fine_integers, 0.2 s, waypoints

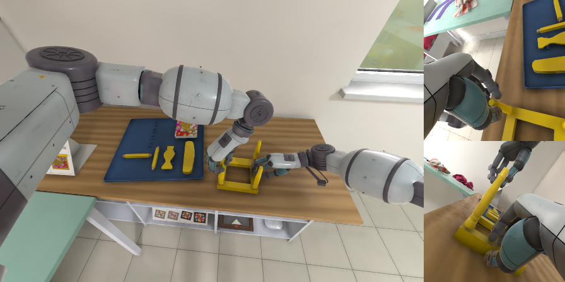R 632 -153 35, 0 57 -82, -1 82 57, 19, tips 21 38 153, 30 77 154, 5 78 155. L 577 7 157, 11 -13 -99, 59 -79 17, 11, tips 21 -45 152, 34 -79 154, 9 -73 154. Base. Head 6 46. Camera 183 8 684, 69 7 -72, 10 -99 0
63162,-15278,3521,-219,29959,9320,1884,2137,3849,15303,3004,7720,15432,532,7827,15508,57661,697,15739,28304,9382,969,1084,2141,-4465,15223,3403,-7872,15393,860,-7306,15360,0,0,0,1051,8032

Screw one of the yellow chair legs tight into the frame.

63122,-15392,2835,-150,30112,9146,405,2113,3862,15337,3002,7726,15431,584,6839,15219,57852,840,15539,25144,16384,1549,1121,2160,-4435,15223,3402,-7772,15393,862,-7321,15362,2,-5,0,1049,8032
